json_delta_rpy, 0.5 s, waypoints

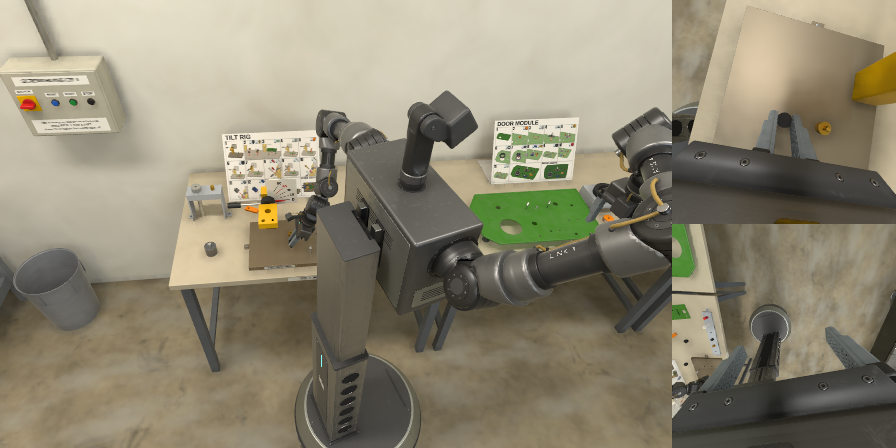R 409 -285 652, 0 0 -100, 0 -100 0, 110. L -116 482 53, -48 13 -87, 28 96 0, 18. Base. Camera -437 -650 1341, 29 64 -71, 92 -39 3

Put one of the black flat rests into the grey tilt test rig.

{"right": {"position": {"x": 0.2, "y": 0.0, "z": -0.1}}, "left": {"position": {"x": 0.1, "y": 0.3, "z": -11.7}, "grip": 0.10}}
